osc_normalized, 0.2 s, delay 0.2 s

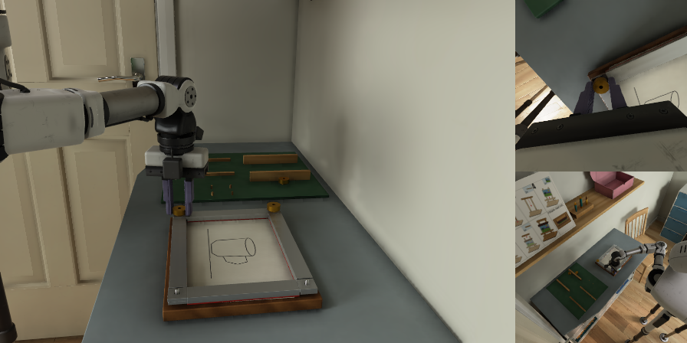R 589 -54 49, 0 0 -100, 97 -23 0, 27. Base. Camera 611 -831 402, 16 93 -34, 99 -16 2

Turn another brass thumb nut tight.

[0.005, -0.003, 0.000, 0.007, 0.012, -0.701, 0.69, 0.000, 0.000, 0.000]
